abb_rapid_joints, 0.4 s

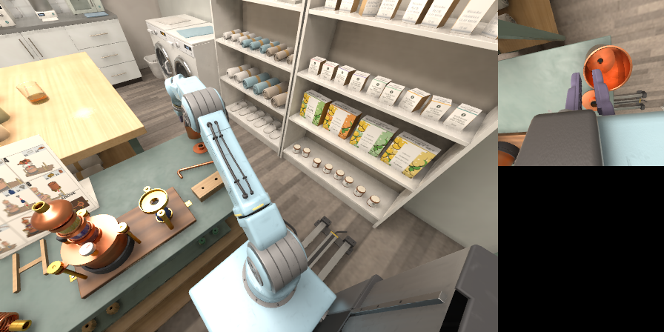R joints 9 55 -2 54 -9 59 -29, 792 -117 115, 35 0 -94, 1 -100 0, 16. Torso joints 418. Base. Camera 0 134 643, 51 -43 -75, -65 -76 0
MoveAbsJ [9.3,55.4,-1.7,54.3,-8.9,58.5,-29.4], vmax, fine, tool0;
g_MoveTo 16.0;
Set_torso [418.2];
Set_base [0.0,0.0,0.0];

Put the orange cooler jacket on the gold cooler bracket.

MoveAbsJ [9.1,55.7,-1.8,54.4,-8.9,58.4,-29.2], vmax, fine, tool0;
